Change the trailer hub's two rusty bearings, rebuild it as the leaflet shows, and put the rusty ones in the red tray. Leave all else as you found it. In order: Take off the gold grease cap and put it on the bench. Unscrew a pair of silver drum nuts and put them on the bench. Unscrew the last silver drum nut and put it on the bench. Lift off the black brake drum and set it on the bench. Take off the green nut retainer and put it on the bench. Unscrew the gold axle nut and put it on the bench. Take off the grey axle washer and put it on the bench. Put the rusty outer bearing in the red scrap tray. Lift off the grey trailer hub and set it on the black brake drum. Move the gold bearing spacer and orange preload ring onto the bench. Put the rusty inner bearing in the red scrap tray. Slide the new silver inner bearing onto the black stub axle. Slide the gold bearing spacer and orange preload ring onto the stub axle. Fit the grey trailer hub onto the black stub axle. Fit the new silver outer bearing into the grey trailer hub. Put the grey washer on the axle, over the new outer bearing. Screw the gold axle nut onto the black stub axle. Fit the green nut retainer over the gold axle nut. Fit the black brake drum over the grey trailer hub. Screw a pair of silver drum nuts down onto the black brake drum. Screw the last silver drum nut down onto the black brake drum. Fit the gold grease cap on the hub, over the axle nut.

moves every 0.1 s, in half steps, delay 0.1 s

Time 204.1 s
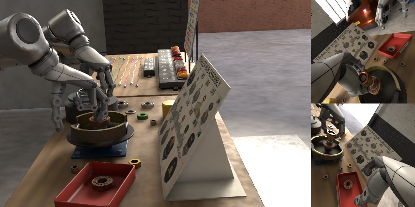C517 R453572457500600501586500550078t511505634i526599636m507599635r489544571e365530386 L453577527500600500414500551032t514475634i526426635m506426635r489454560e418560623

R498496523t500502500i500500499m500498500r501500500 L503434514t501486497
R497494550t500498500i500498500m500498500r500500501 L511452529t500486497i499508498
R498494584497502500500 L524484562t500486497
R499492606e572492543 L538514591t500486497
R500492622i500499500 L547542608t500486497
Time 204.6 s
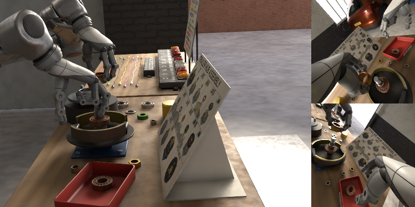C517 R453572469500600500587500550075t511506634i526597636m507597635r489544571e371530389 L457566535500600500414500551032t514475634i525426635m506426636r489454560e417552626

R499490626 L547558608t500486497
R498492625 L542574601t500486497
R498492625 L538584594t500486497e455550562
R498492625 L533596584t500486497m500506498e457552551
R497492622 L530604573t500486497e460554542
